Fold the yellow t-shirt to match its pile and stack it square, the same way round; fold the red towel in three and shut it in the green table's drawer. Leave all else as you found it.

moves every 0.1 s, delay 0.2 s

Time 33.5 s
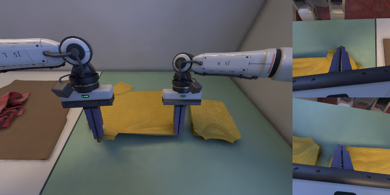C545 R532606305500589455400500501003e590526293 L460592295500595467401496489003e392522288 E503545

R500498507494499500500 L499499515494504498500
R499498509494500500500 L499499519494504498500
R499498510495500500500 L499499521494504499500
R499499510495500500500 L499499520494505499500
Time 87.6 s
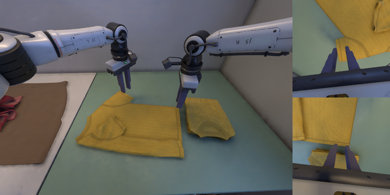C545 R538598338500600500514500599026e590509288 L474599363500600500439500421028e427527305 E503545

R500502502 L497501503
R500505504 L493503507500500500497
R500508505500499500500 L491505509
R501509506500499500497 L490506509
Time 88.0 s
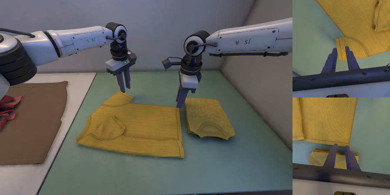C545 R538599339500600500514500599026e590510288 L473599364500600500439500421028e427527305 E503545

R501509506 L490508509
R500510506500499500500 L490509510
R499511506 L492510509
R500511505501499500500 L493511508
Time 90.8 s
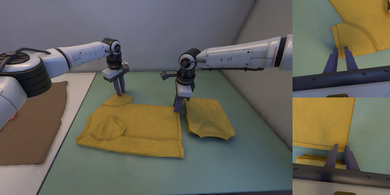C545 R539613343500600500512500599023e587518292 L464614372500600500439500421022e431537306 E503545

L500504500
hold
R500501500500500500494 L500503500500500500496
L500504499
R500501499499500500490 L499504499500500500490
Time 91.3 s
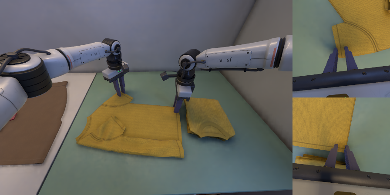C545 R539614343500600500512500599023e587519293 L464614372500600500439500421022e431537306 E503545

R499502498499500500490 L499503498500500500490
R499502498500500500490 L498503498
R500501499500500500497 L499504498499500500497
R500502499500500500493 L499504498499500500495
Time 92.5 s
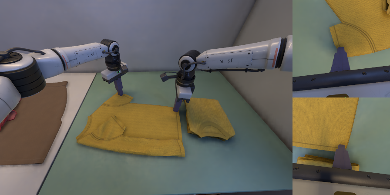C545 R538614341500600500511500599000e588518292 L463614371501600501439501421000e427536305 E503545

L499504499
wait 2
R500500499 L499501499
R500497499499500500510 L499498499499501501510
R500497500 L499498499
R500498500500500500525 L500498500499500500525
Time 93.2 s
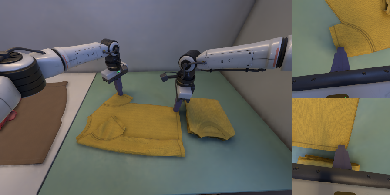C545 R538614341500600500511500599000e588518292 L463614370500600500439500421000e427536305 E503545

R500499499 L500499500
R500500499500500500540 L500500499500500500523
R500501499 L499500499
hold
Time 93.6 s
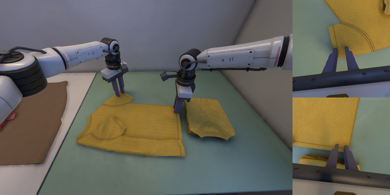C545 R538613341500600500511500599030e588518292 L463613370500600499438499421035e428536305 E503545

R500501499 L499500500
L500501499
L500501500
hold
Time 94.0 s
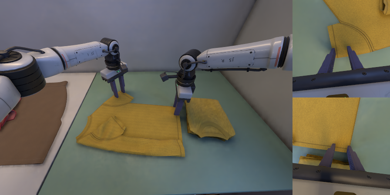C545 R538613340500600500511500599040e588518292 L463613370500600499438499421039e427536305 E503545

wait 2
R500501500 L500501500
R500502501 L501502500
R500502501
R500502501 L500502500
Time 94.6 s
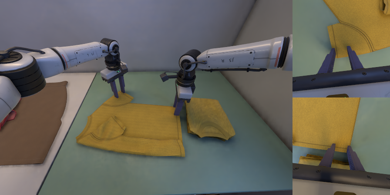C545 R538614340500600500511500599040e588518292 L463614370500600499438499421039e427536305 E503545

R500502500 L500503500
R500502500
hold
R500503500
R500503500500500500497 L500503500500500500497
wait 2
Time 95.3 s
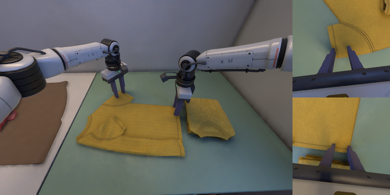C545 R538614341500600500511500599040e588519292 L463614370500600500438500421039e427536305 E503545

hold
hold
R500503500 L499504500
R500504500500500500497 L499504499499500500497
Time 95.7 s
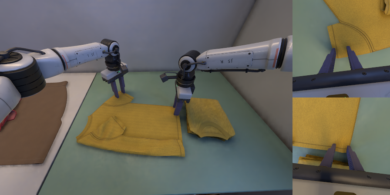C545 R538614341500600500511500599037e588519292 L463614370500600500438500421037e427536305 E503545

R500503500 L499503499499500500508
R500503500
L499504499
R500503500500500500497 L499504499500500501497
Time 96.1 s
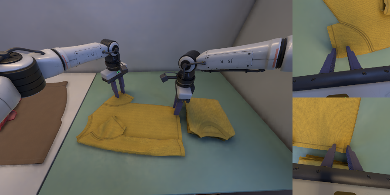C545 R538614341500600500511500599035e588519292 L463614370500600500438500421034e427536305 E503545

R500503499500500500496
L499504499499500500500
R500504500500500500503 L499504499499500500508
hold
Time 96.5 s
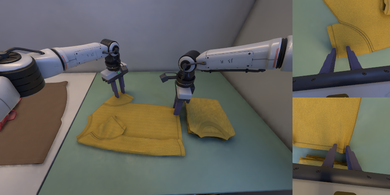C545 R538614340500600500511500599030e588518292 L463614370500600500438500421034e427536305 E503545

R500503500
R500503499500500500497 L499504499499500500497
hold
hold
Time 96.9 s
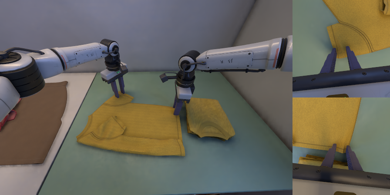C545 R538614341500600500511500599033e588518292 L463614370500600500438500421032e427536305 E503545

L499504499499500501490
R500504499499500500500
L499504499500500500509
R500503499
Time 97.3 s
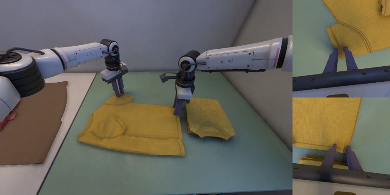C545 R538614341500600500511500599033e588518292 L463614370500600500438500421021e427536305 E503545

hold
hold
hold
hold
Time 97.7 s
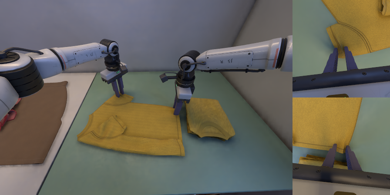C545 R538614340500600499511501599030e588518292 L463614370500600500438500421029e426536305 E503545

hold
R500503500500500500497 L500504499499500501497
hold
R500504499 L499504499
R500503499
hold
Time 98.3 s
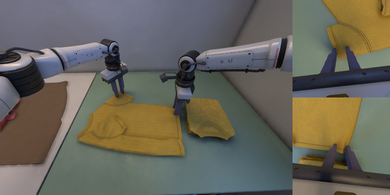C545 R538614340500600500511500599030e588518292 L463614370500600500439500421028e427536305 E503545

hold
R500503500500500500497 L499504499499500500497
R500504500500500500496 L499504499499500500496
hold
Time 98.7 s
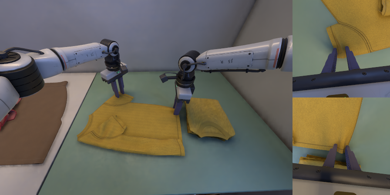C545 R538614340500600500511500599025e588518292 L462614370500600500439500421025e426536305 E503545

R501503499 L499505499
R501503499500500500497 L499505499499501500497
R500504499 L499504498
hold
hold
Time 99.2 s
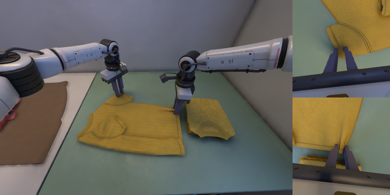C545 R538614340500600500511500599021e588518292 L462614370500600500438500421021e426536305 E503545

R500503500500500500497 L499505499499500501497
R500503499500500500496 L498504499499500501496
hold
hold
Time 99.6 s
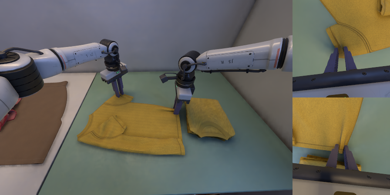C545 R538614340500600500511500599018e588518292 L462614370500600500438500422018e426536305 E503545

R500504499499500500497 L498504498500500500497
hold
hold
R500503499
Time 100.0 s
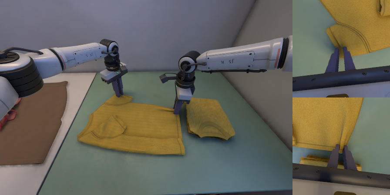C545 R538614340500600500511500599015e588518292 L462614369500600500438500422014e425536305 E503545

R500503499500500500497 L499504499499500501497
R500504499500500500496 L499504499499500500508
L499504499499500500497
R501503499
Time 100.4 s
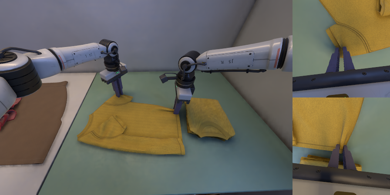C545 R538614339500600500511500599012e588518292 L462614369500600500438500422012e425536305 E503545

L499505498
L498504498499500501507
hold
R500504499
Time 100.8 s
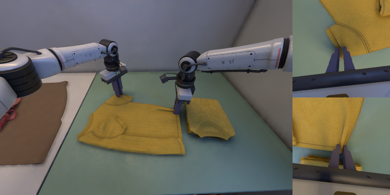C545 R538614339500600500511500599011e589518292 L462614369500600500438500421009e425536305 E503545

R500504499500500500497 L499505499500500500497
R500504499500500500506 L499504499500500500508
hold
hold
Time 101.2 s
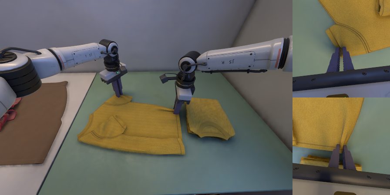C545 R538614339500600500511500599011e589518292 L462614369500600500438500421010e424536305 E503545

R501503499499500500510
hold
R500504499499500499491 L499505500499500500497
L499505499
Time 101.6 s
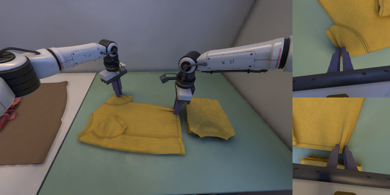C545 R538614339500600500511500599018e589518292 L462614369500600500438500421008e424536305 E503545

R500504499500501500500 L499504499
R500504499500501500497 L499504499499500501507
hold
R501504499500500500504
